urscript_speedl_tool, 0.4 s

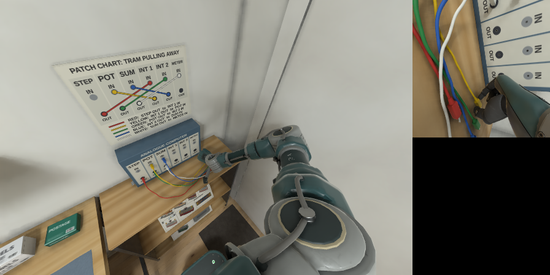R 10 721 517, 30 81 51, -86 0 51, 8, tips 15 30 124, 15 63 125, 6 43 74, -10 40 66, -21 39 59. Base. Camera 735, 0 71 70, 100 0 0

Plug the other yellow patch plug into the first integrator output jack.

speedl(in_tool([-0.002, 0.001, -0.001, 0.00, 0.00, 0.00]), a=5)
rq_move(251)
set_thumb([0.001, 0.010, 0.000])
set_index([0.000, -0.014, 0.000])
set_middle([0.000, 0.000, 0.000])
set_ring([0.000, 0.000, 0.000])
set_little([0.000, 0.000, 0.000])
set_base([0.000, 0.000, 0.000])
